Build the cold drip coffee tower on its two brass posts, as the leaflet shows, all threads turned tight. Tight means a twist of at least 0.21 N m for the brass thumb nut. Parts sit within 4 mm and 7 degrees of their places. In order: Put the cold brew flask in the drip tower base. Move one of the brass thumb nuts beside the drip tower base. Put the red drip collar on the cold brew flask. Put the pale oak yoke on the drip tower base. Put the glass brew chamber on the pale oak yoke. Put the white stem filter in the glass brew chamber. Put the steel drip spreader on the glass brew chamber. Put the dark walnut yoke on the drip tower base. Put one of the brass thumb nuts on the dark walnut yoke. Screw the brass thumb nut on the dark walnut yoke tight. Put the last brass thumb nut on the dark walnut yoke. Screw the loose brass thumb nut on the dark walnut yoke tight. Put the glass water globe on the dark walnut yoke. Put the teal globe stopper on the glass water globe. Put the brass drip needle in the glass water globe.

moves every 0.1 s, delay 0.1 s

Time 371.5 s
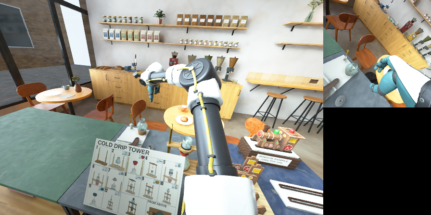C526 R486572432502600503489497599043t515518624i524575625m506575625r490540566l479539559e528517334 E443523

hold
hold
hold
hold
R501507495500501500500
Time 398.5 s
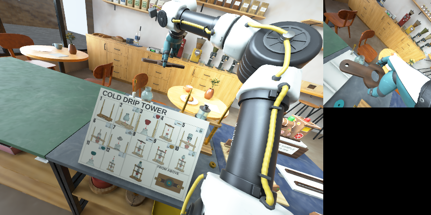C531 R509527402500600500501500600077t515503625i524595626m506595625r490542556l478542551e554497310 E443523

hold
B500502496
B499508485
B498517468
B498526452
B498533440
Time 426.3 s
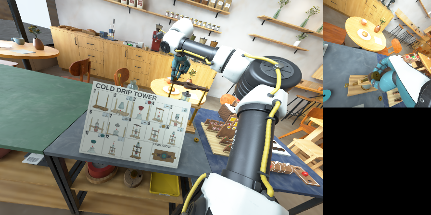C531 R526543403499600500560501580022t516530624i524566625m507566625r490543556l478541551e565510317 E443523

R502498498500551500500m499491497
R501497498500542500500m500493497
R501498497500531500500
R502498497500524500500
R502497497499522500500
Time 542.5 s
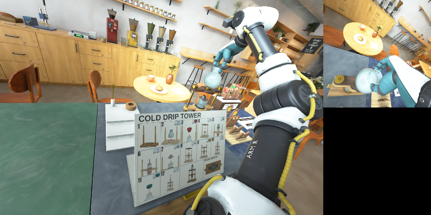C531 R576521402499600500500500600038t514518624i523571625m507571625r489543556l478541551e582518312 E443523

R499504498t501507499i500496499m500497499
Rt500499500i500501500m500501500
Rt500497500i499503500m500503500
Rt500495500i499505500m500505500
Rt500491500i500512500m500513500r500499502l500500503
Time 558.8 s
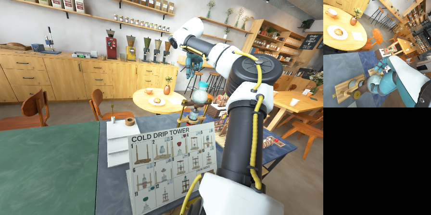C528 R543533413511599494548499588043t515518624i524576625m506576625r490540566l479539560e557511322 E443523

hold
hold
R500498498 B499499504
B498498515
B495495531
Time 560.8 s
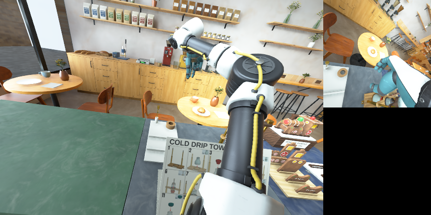C528 R543533413511599494548499588043t515518624i524576625m506576625r490540566l479539560e557511322 E443523

hold
hold
R496505501500499500500
R491513505501498501500
R485523510501496502500
R481529514501495502500
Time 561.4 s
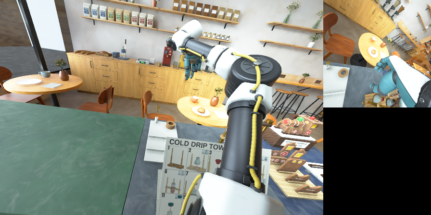C528 R541536415511599495547499588043t515518624i524576625m506576625r490540566l479539560e557512323 E443523

R477534517501495502500
R473538519501494502500
R472538519501494503500
R473538519502494503500
R473537520502494503500
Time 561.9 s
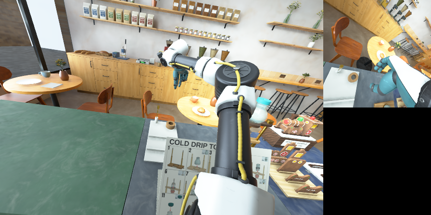C528 R528555424508600497538500593043t515518624i524576625m506576625r490540566l479539560e551517328 E443523

R473537520502493503500
R472537520501493503500
R472537520501494503500
R474535518502494503500
R477533515502494503500
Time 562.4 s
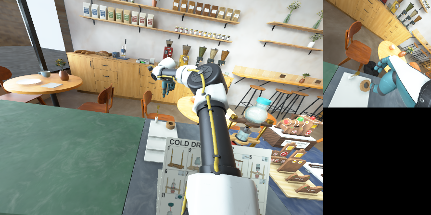C528 R514575435503600498527501596043t515518624i524576625m506576625r490540566l479539560e535522334 E443523

R485526510501495502500
R492520505501497502500
R497510500
hold
hold
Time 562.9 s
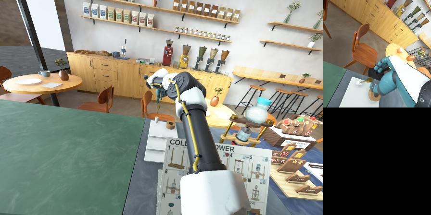C528 R507589441500600500520500598043t515518624i524576625m506576625r490540566l479539560e524530337 E443523

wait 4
R500498496
hold
hold
R501498496
hold
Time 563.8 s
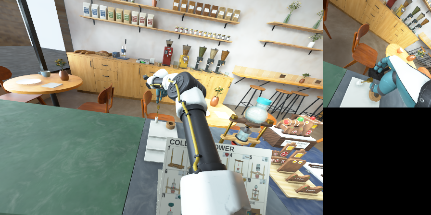C528 R506589441500600500520500598043t515518624i524576625m506576625r490540566l479539560e524530338 E443523

R502502496
R504510496
R505517496
R504521497
R502520496t500505500i500496500m500496500
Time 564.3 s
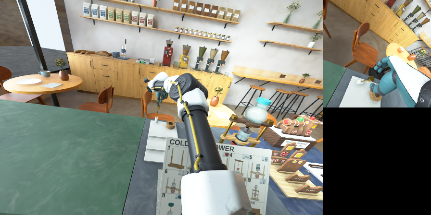C528 R507595441500600500520500598043t515518624i524576625m506576625r490540566l479539560e526531338 E443523

R501516497
R501509497i500496500m500495500
Rt500503500i500496500m500496500
R501499496t500503500i500496500m500496500
Rt500503500i500496500m500496500
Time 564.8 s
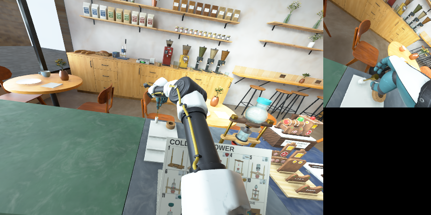C528 R508601441500600500520500598032t515523624i524570625m506570625r490540566l479539560e526534339 E443523

Rt500503500i500496500m500496500
Rt500503500i500496500m500496500
Rt500503500i500496500m500496500
Rt500498500i500496500m500496500
Ri500496500m500496500
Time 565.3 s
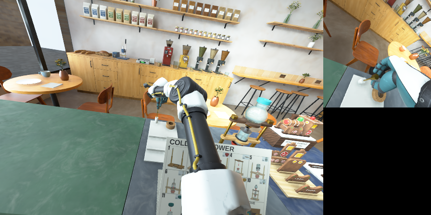C528 R508601441500600500520500598022t515527624i524564625m506564625r490540566l479539560e526534339 E443523

Ri500496500m500495500
Ri500496500m500495500
Ri500496500m500496500
Rt500501500i500498500m500499500
Rt500506499m500498499r500500499l500500499
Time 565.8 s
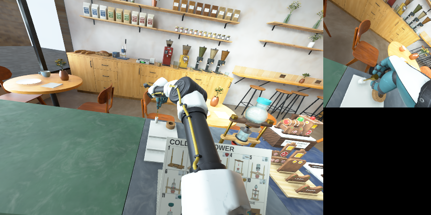C528 R508601441500600500520500598018t515524624i524558625m506557625r490540566l479539560e526534339 E443523

Rt500506500i500498500m500499500r499500500l500501500
Rr499500500l501500500
Rt500498500i500507500m500511500r500500501l500500501
R500492496t500488501i500519500m500523500r501500500
R500483497t500486500i500522499m500519500
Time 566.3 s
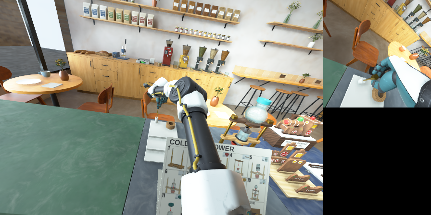C528 R508601441500600500520500598019t515528624i524561625m506562625r490540566l479539560e526534339 E443523

R501475497t500491500i500513500m500510500
R501472496t500498500i500503500m500501500
R501476496i500498500
R501483496i500498500m500499500
R501490496500500499500
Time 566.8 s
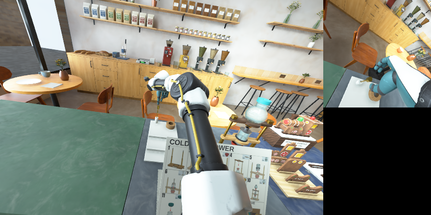C528 R508590441500600500520500598044t515517625i524576625m506576625r490540566l478539560e526530338 E443523

hold
hold
hold
R500507497
R499515497
R500522497
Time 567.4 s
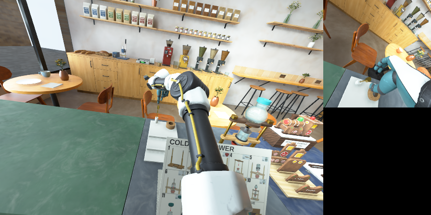C528 R508590441500600500520500598043t515518625i524576625m506576625r490540566l478539560e526530338 E443523

R500522497t500506500i500495500m500495500
R501519496
R501512497i500495500m500495500
R501506497t500505500i500495500m500495500
Rt500505500i500495500m500495500
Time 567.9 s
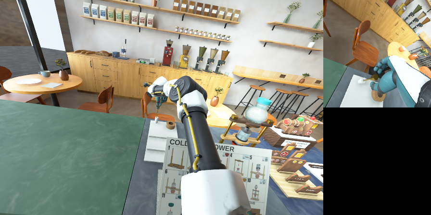C528 R508601441501600500520500598033t515523625i524571625m506571625r490540566l478539560e526533339 E443523

R500498496t500505500i500495500m500495500
Rt500506499i500495500m500495500
Rt500505499i500495500m500495500
R501498497t500505500i500495500m500495500
Ri500495500m500495500
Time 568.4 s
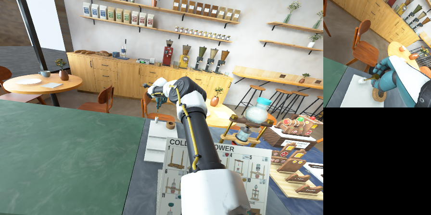C528 R507602441501600500520500598018t515530624i524563625m506563625r490540566l478539560e526534339 E443523

Rt500503500i500495500m500495500
Rt500502499i500499499m500499499l500500499
Rt500507498i499498499m500498499r500500499l501500498
R501497496t501512496i499497498m500496497r500500497l501500497
R501491496t501513496i499495498m500494497
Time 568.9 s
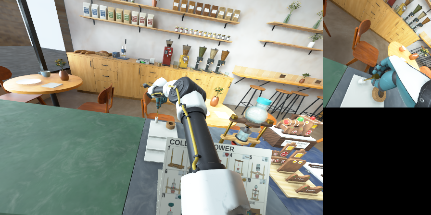C528 R507602441500600500520500598012t516532624i524559625m506560625r490540566l479539559e526534339 E443523

R501483496t500511497r500500497l501500497
R500475497i499495499r500500497
R500472496l500500498
R500471496r499500497l500500498
R501471496t501512496i499494498m500493497l500500498
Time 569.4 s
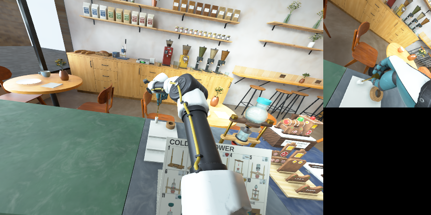C528 R507594441500600500520500598011t516534624i524559625m506560625r491540561l479539555e526531338 E443523

R496472493500496500500t501514495m499492497r500500497l500501498
R490473488500492500500t501516495i499493498l500501498
R482472480500489500500r500501498
R475471474500487500500t501515495l500501499
R470470471500485500500i498493497m500491496l500501499
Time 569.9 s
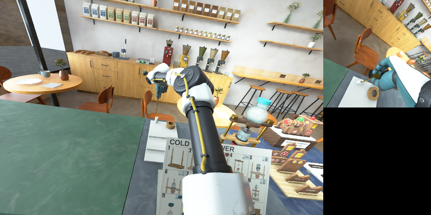C528 R503580437500600500511500599009t516535624i524558625m505560625r490540558l479540552e529523335 E443523

R469471471500485500500r500501499
R469471472499485501500
R472471474499486501500
R478475479500488500500r499501499l500501499
R484481483500491500500
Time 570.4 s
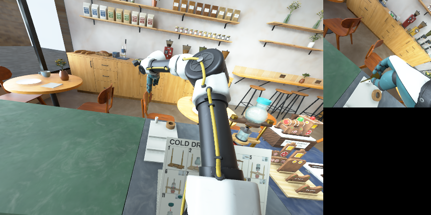C528 R487566424500600500485500599009t516535624i523559625m506560625r490541557l478541551e532512328 E443523

R492489490500495500500
R498495495
hold
R501498498500500501500
R501497498
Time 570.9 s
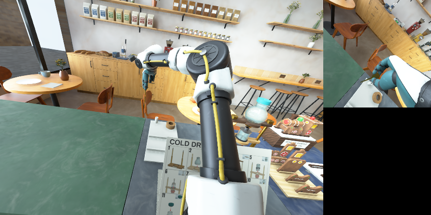C528 R483561420501600500476500597009t516535624i523559625m506560625r490542556l478542551e532509326 E443523

R501493497e497498501
R501487497e497492500
R501479497t500514495r500501500e496484499
R502474497e494480499
R501470497e492478498
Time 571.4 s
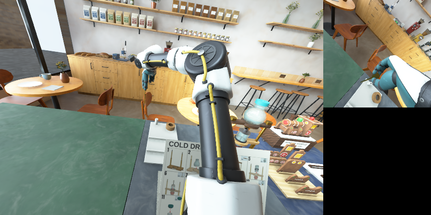C528 R481560421500600500476500597010t516535624i523558625m506560625r490542556l478542551e530509326 E443523

R501471498e491479499
R500475498e493480499
R500477498e494481500
R500479498e495482500
R500476498e494481500
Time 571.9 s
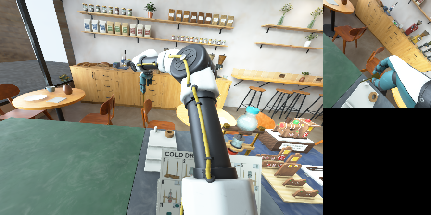C526 R475560424500600500476500597010t515535624i523558625m506560625r490543556l478542551e520510328 E443523

R500475498e494481500
R500476498e494482500
R500476498e494482500
R500477498e495482501
R500477498e495483501
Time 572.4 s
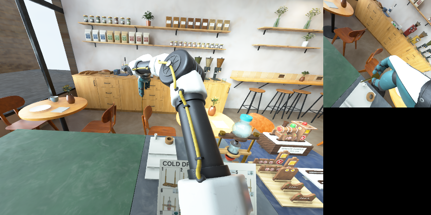C525 R470562428500600500476500597010t515535624i523558625m506560625r490543556l478542551e513512330 E443523

R500478498e495484501
R500480498e496484501
R500485498e498485502
R500491498e498491502
Rt499514495
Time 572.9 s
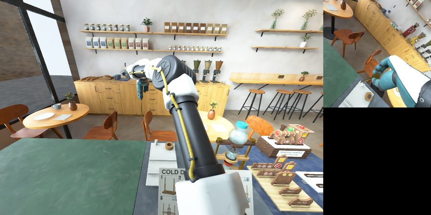C524 R466564430500600500476500597010t515535624i523558625m506560625r490543556l478542551e508515332 E443523

hold
hold
hold
hold
B500500497
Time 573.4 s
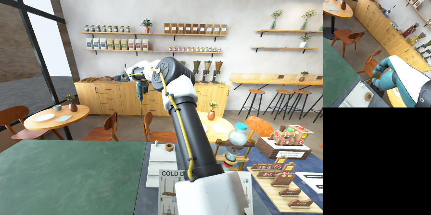C524 R466565430500600500476500597010t515535624i523558625m506560625r490543556l478542551e507515332 E443523

B499501488
B498502474
B497503461
B496504449
B495505439
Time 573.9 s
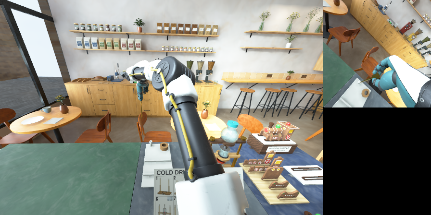C524 R466565430500600500476500597010t515535624i523558625m506560625r490543556l478542551e508515332 E443523

B494506431
B494506425
R500498496 B494506423
B494506424
B495506425
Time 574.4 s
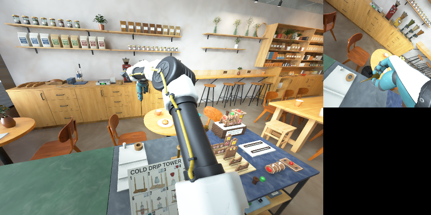C524 R466565430500600500476500597010t515535624i523558625m506560625r490543556l478542551e508515332 E443523

Ri499494499 B495506431
B495505438
B496504449
B497503462
B498502475
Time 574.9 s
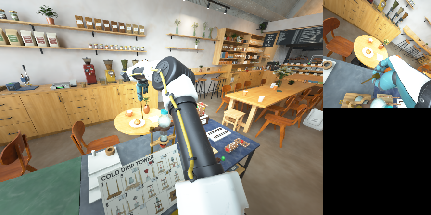C524 R465565430500600500476500597010t515535624i524558626m506560625r490543556l478542551e507515333 E443523

B499501489
hold
hold
hold
hold
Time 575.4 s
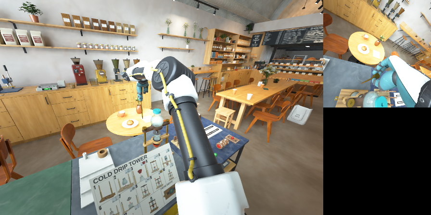C524 R465565430500600500476500597010t515535624i524558626m506560625r490543556l478542551e508515332 E443523

hold
R506490495500502500500
R511482494500504500500
R517471491500506500500
R521464488500507500500
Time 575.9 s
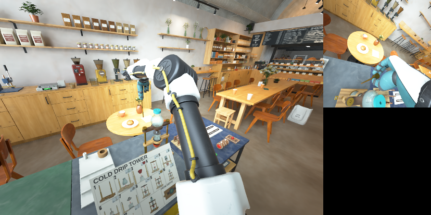C524 R468562429500600500478500598010t515535624i524558626m506560625r490543556l478542551e510513331 E443523

R522458484500508500500t501515495i499494497m500490495
R522458482499508499500
R520464484499506499500
R521473488499505500500
R527484494499505500500
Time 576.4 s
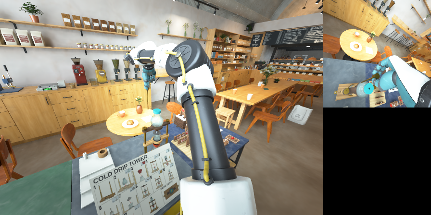C524 R478543423500600499491501600009t515535624i524558625m506560625r490543556l478542551e518506327 E443523

R534492501500505500500
R531500504500504499500
R523505503499503499500
R511504500
hold
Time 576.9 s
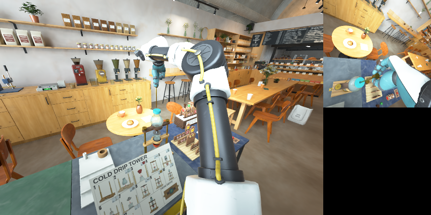C524 R492541424501600498499502600009t515535624i524558625m506560625r490543556l478542551e527506327 E443523

R499498497501500500500
hold
R500498498
hold
R499501498501500500500
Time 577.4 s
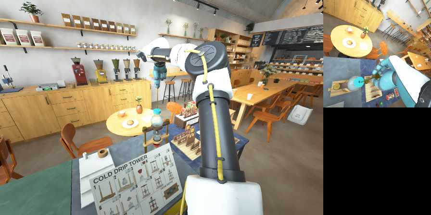C524 R493541424500600498499502600009t515535624i524558625m506560625r490543556l478542551e529507327 E443523

R498504497502500501500
R499505497
R500504497
R500505498
R500506498
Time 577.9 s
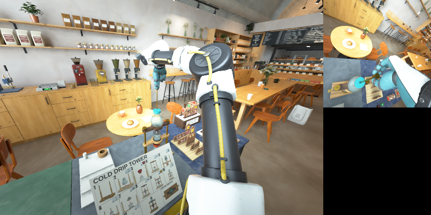C524 R492544424500600500499500600009t515535624i524558625m506560625r490543556l478542551e532508327 E443523

R500504498
hold
hold
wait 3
R501499499
hold
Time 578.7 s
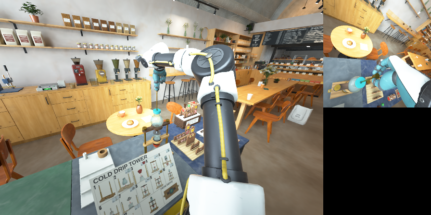C524 R492546424499600500499500600009t515535624i524558625m506560625r490543556l478542551e533508328 E443523

hold
hold
R500505498
R500514498
R500523498
R501528498
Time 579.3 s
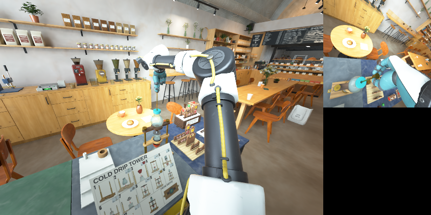C524 R492549424500600500499500600009t515535624i524558625m506560625r490543556l478542551e535510329 E443523

R501530498
R500531498
R500532498
R500531498
R500528498
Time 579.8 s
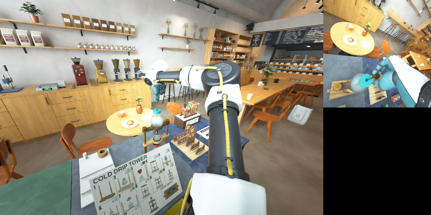C524 R492566424499600500499500600009t515535624i524558625m506560625r490543556l478542551e542518333 E443523

R500523498
R500516498
R500511498
Rt502515495
R500500498
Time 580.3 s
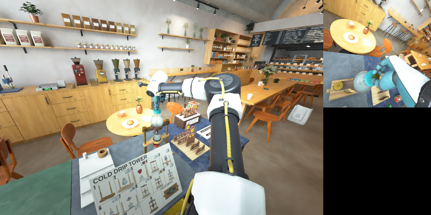C524 R492578424499600500499500600009t515535624i524558625m506560625r490543556l478542551e546526336 E443523

hold
hold
Rt500508498i499497499m500495498
Rt499500500i500499500m500500501
Rt500498500i500502500m500502500
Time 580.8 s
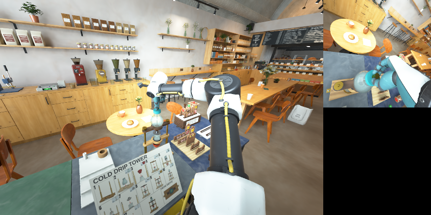C524 R492578424499600500499500600010t516534624i524558625m506559625r490543556l478542551e546526336 E443523

Rt500496500i500504500m500504500
Rt500490500i500511500m500510499r500499502l500499501
Ri500511500m500510500r500497503l501497503
Ri500507500m500506500r500498506l500499504
Rr500499504l501498504
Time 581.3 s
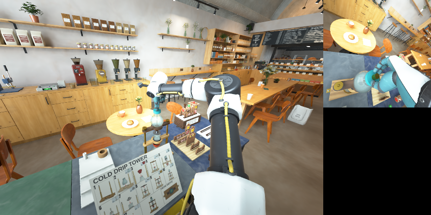C524 R492578424499600500499500600028t515525625i524568625m506569625r490541558l478541552e546526336 E443523

Rr500500503l501499506
Rr500500502
Rr500500502l500501503
Rr500500502l500500501
Rr500500502l500500501
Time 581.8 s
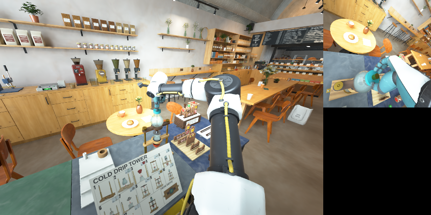C524 R492578424499600500499500600033t515523624i524570625m506571625r490540564l478539559e546526336 E443523

Rr500500502
R500492498
R500483498r500500501
R503477499t500488500i500513500m501512500
R507478501t500476500i500525500m501524500
R517481505t500470499i500532499m500533500
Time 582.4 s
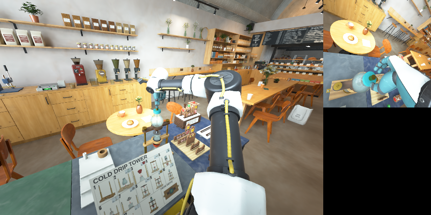C524 R493572424499600500499500600045t515517625i524577625m506577625r490540566l478539560e545523335 E443523

R530485510t500478499i500523499m500525500
R539488513t500486498
R541488514i500503500
R536488511
R526489508501500499500
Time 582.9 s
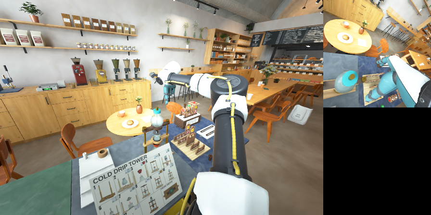C524 R510565431499600500499500600096t515488623i524605624m506606626r490540566l478539560e549526334 E443523

R514492503
R505496500
Ri500502499
R500499498
hold
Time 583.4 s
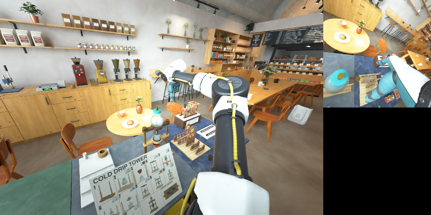C524 R515563433500600500499500600096t515488623i524603625m506606626r490540566l478539560e551527334 E443523

hold
hold
hold
hold
hold
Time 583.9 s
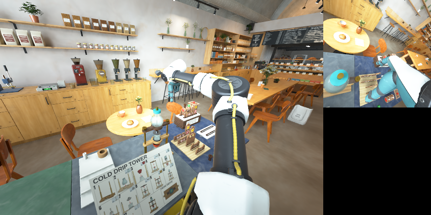C524 R515563433500600500499500600096t515488623i524602626m506606626r490540566l478539560e551527334 E443523

hold
hold
